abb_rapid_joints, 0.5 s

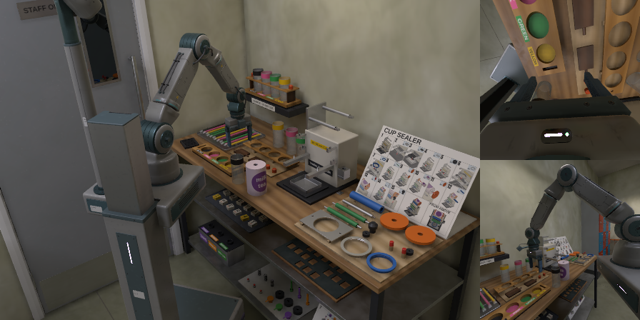R joints 12 42 -2 103 1 35 -64, 556 -125 906, -1 -1 -100, 75 -66 0, 96. Torso joints 587. Base. Camera -1213 -848 1785, 82 34 -46, 35 -94 -7
MoveAbsJ [12.4,42.0,-2.0,103.1,1.2,35.4,-63.6], vmax, fine, tool0;
g_MoveTo 96.2;
Set_torso [587.4];
Set_base [0.0,0.0,0.0];

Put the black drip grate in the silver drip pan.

MoveAbsJ [-2.7,50.6,-3.7,92.2,4.1,37.5,-49.8], vmax, fine, tool0;
Set_torso [588.3];
